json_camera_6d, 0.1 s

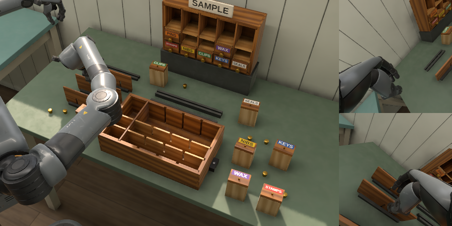R -307 -152 1568, 4 64 77, 43 -71 56, 37, tips 17 18 124, 26 71 125, 6 73 125, -13 40 67. L -469 -388 1588, 0 68 73, -64 57 -52, 20, tips 17 -29 124, 25 -65 125, 6 -65 124, -13 -40 66. Base. Camera 1164, 0 -68 -73
{"right": {"position": [-0.307, -0.152, 1.568], "rotation": [-0.903, -0.305, 0.303, 0.428, -0.707, 0.562], "gripper": 0.037, "thumb": [0.017, 0.018, 0.124], "index": [0.026, 0.071, 0.125], "middle": [0.006, 0.073, 0.125], "ring": [-0.013, 0.040, 0.067]}, "left": {"position": [-0.469, -0.388, 1.588], "rotation": [0.770, 0.466, -0.436, -0.638, 0.567, -0.522], "gripper": 0.020, "thumb": [0.017, -0.029, 0.124], "index": [0.025, -0.065, 0.125], "middle": [0.006, -0.065, 0.124], "ring": [-0.013, -0.040, 0.066]}, "base": [0.000, 0.000, 0.000]}

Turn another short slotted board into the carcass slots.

{"right": {"position": [-0.312, -0.154, 1.580], "rotation": [-0.907, -0.300, 0.297, 0.420, -0.715, 0.559], "gripper": 0.025, "thumb": [0.017, 0.027, 0.124], "index": [0.025, 0.067, 0.125], "middle": [0.006, 0.068, 0.125], "ring": [-0.013, 0.040, 0.067]}, "left": {"position": [-0.469, -0.388, 1.588], "rotation": [0.770, 0.466, -0.436, -0.638, 0.567, -0.521], "gripper": 0.020, "thumb": [0.017, -0.028, 0.124], "index": [0.025, -0.066, 0.125], "middle": [0.006, -0.065, 0.124], "ring": [-0.013, -0.041, 0.066]}, "base": [0.000, 0.000, 0.000]}
